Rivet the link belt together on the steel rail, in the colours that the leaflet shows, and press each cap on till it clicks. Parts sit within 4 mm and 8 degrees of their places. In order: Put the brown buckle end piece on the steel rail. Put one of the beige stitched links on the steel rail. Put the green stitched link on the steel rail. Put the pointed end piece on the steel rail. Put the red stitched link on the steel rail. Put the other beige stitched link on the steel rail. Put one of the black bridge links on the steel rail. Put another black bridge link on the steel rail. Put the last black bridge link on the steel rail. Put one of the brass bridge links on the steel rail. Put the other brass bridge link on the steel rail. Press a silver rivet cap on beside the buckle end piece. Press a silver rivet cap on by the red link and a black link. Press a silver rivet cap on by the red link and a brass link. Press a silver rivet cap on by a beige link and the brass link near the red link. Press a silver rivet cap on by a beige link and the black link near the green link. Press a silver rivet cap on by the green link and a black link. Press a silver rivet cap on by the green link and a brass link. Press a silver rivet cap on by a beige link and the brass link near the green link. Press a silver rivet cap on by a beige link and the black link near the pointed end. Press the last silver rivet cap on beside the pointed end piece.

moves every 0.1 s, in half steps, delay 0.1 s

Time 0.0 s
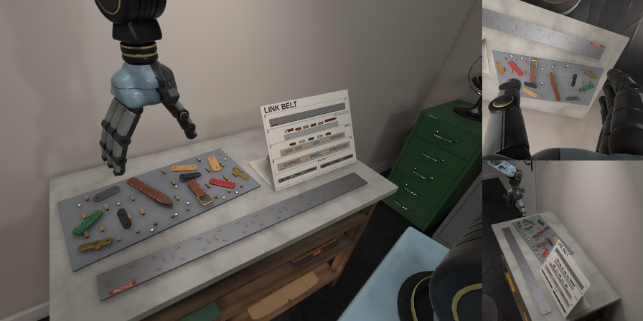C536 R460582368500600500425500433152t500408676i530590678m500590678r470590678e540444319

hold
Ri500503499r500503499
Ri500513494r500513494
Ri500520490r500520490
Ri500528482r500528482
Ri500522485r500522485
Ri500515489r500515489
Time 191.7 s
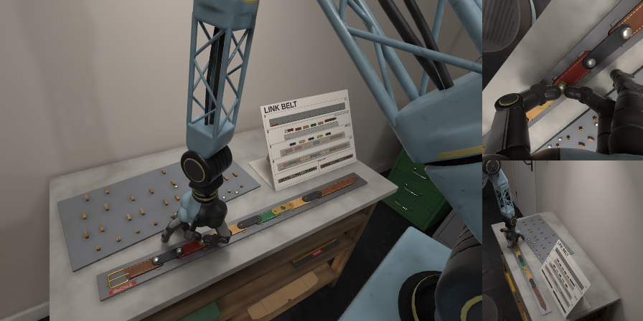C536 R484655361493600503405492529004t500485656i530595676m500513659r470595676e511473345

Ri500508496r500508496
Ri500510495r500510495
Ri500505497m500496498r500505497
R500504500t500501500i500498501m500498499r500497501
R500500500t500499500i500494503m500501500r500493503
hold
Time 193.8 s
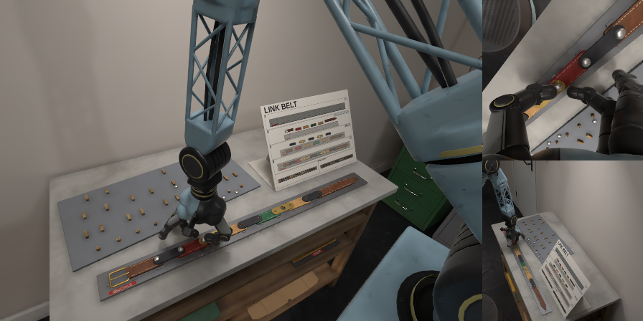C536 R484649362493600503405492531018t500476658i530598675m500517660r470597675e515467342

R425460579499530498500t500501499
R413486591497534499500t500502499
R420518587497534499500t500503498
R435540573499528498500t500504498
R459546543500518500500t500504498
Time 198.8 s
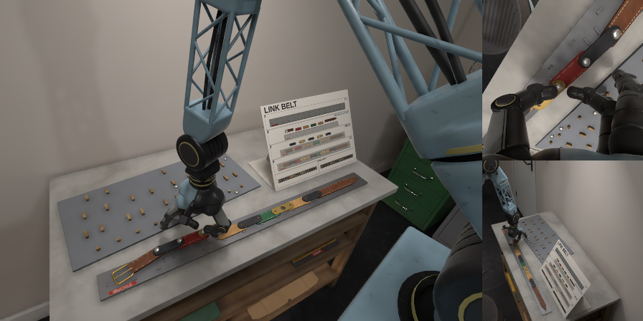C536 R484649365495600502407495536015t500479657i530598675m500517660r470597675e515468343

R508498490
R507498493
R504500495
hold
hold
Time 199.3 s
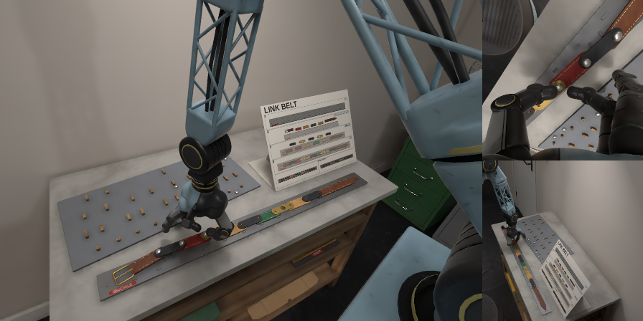C536 R485648363495600502407495536015t500479657i530598675m500517660r470597675e515468342

hold
R500498500500496500500
R500498500500494500500
R500500500500494500500
R500500500500494500500
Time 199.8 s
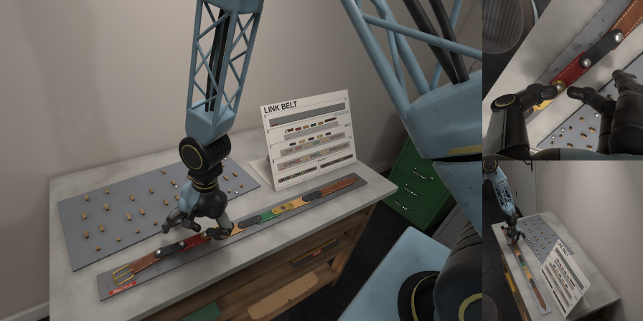C536 R485648363495600502406495533015t500480657i530598675m500517660r470597675e515468343

R500500500500492500500
R501498502500492500500t500502499
R501498502500492500500
R500498500
R498500497
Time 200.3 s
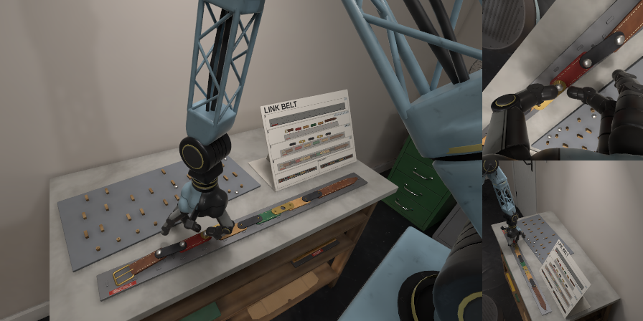C536 R485648363495600502404495527014t500480657i530598675m500517660r470597675e516468343

R495502496500498500500t500501499
R493502497
R493504497
R495506496t500500499
R495508496
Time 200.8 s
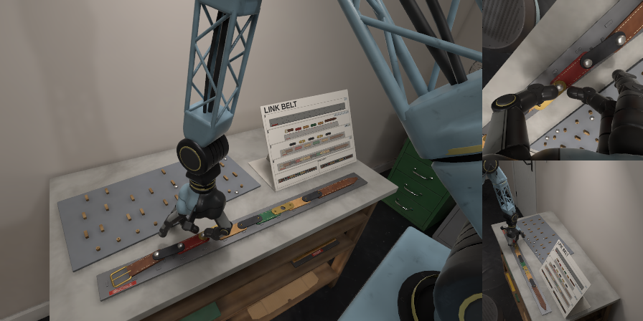C536 R484650362495600502404495526013t500481657i530598675m500517660r470597675e514469343

R496508498
R496506498
hold
hold
hold
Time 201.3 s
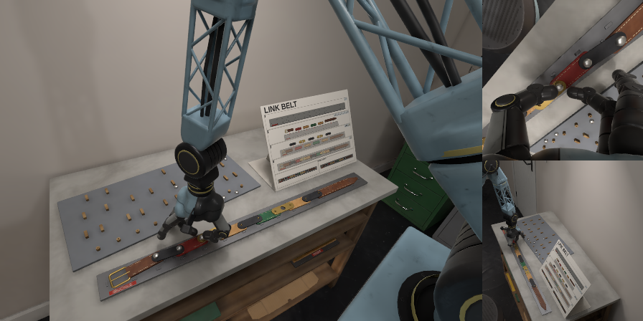C536 R483651362495600502404495526014t500480656i530598675m500517660r470597675e513470343

R500500500500502500500
R499502498500504500500
R499502498500504500500
R502502499500504500500
R502504499
R502504499500502500500
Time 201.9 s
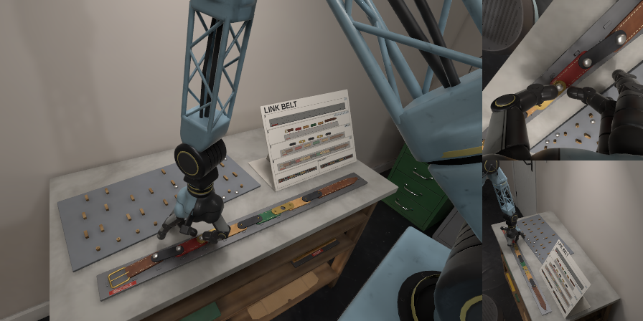C536 R483651362495600502404495529014t500480656i530598675m500517660r470597675e512471343

Rt500499500
hold
hold
hold
R500500500
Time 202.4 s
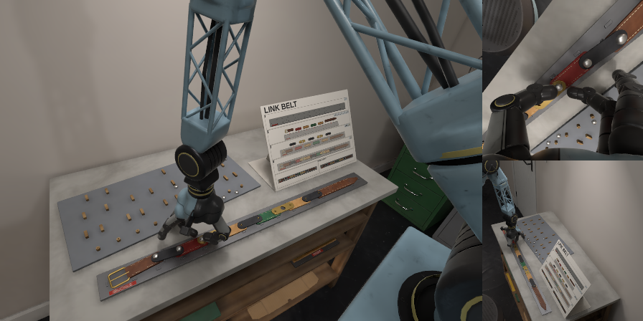C536 R483652362495600502405495529015t500479657i530598675m500517660r470597675e511471343

Rt500501500
R501502502
R501504502
R501506502t500501500
R500506500
R500504500
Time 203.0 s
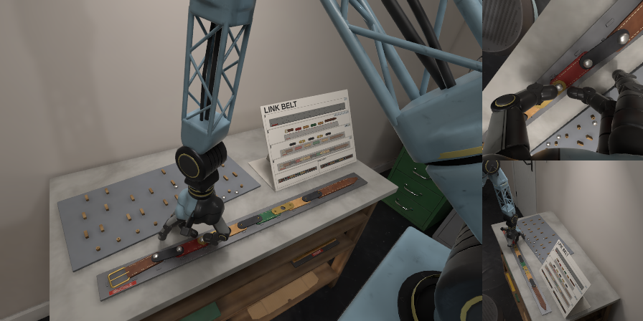C536 R483653362495600502405495529014t500480657i530598675m500517660r470597675e511472344

R500504500
R500506500
R500506500
R500504500
R500500500
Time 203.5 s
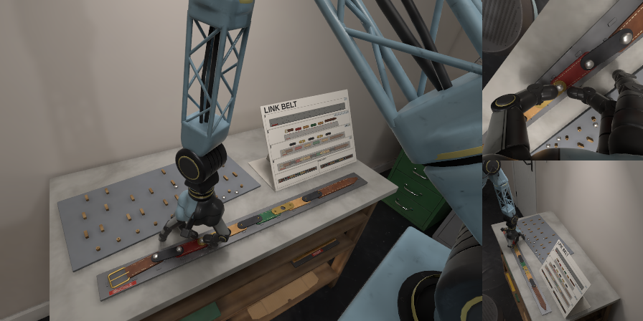C536 R483654362495600502405495529014t500480656i530598675m500517660r470597675e510473344

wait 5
R500500500499500503500
R500498500502500506500
R500498500502500506500
R502500499502500506500
hold
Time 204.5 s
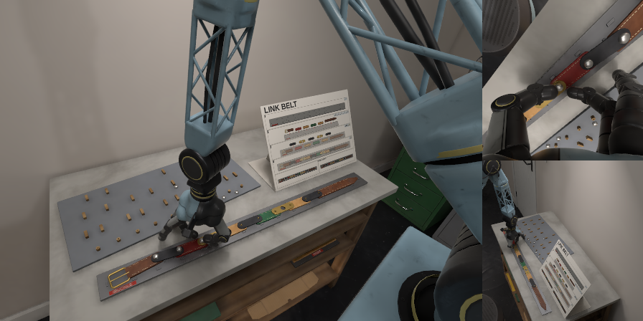C536 R483654362492600503405492529014t500480657i530598675m500517660r470597675e512472345

hold
hold
R498500501500500496500
R498500501498500494500t500499500
R497500499497500492500
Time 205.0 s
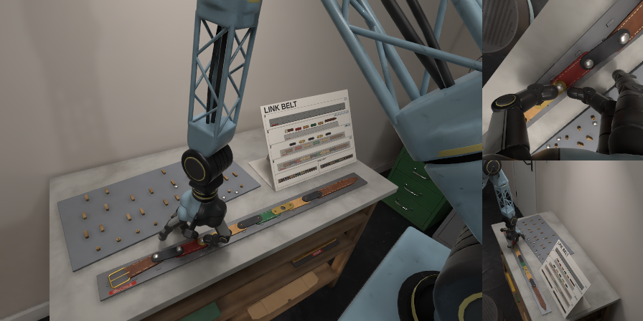C536 R483654362492600503405492529014t500480657i530598675m500517660r470597675e511472345

R500500500497500492500
R500500500497500492500
R500500500497500492500
hold
R500500500
